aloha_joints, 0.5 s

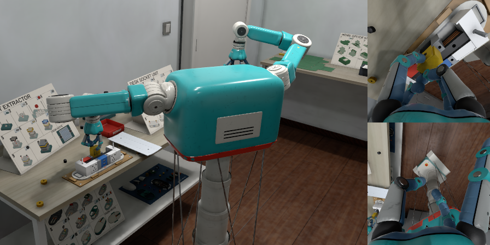R joints 86 77 -56 122 112 -101 -112, 354 -272 359, 0 0 -100, -100 0 0, 19, tips 0 -16 123, 93 0 111, 0 16 123, -96 0 108. L joints 15 88 -33 121 -102 73 -22, 323 442 97, 2 -1 -100, 50 -86 2, 0, tips 0 -18 98, 17 0 124, 0 -19 87, -16 0 124. Torso joints 494. Base. Camera -1192 727 912, 82 -39 -41, -41 -91 4
[0.260, 1.529, -0.569, 2.106, -1.772, 1.281, -0.388, 0.00, 0.000, -0.018, 0.098, 0.017, 0.000, 0.124, 0.000, -0.019, 0.087, -0.016, 0.000, 0.124, 1.502, 1.344, -0.970, 2.134, 1.961, -1.763, -1.960, 0.15, 0.000, -0.016, 0.123, 0.093, 0.000, 0.111, 0.000, 0.016, 0.123, -0.096, 0.000, 0.108, 0.494, 0.000, 0.000, 0.000]

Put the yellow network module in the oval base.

[0.257, 1.487, -0.600, 2.084, -1.825, 1.279, -0.384, 0.00, 0.000, -0.022, 0.090, 0.009, 0.000, 0.121, 0.000, -0.019, 0.091, -0.009, 0.000, 0.121, 1.502, 1.344, -0.970, 2.134, 1.961, -1.763, -1.960, 0.15, 0.000, -0.016, 0.123, 0.096, 0.000, 0.108, 0.000, 0.016, 0.123, -0.096, 0.000, 0.109, 0.494, 0.000, 0.000, 0.000]
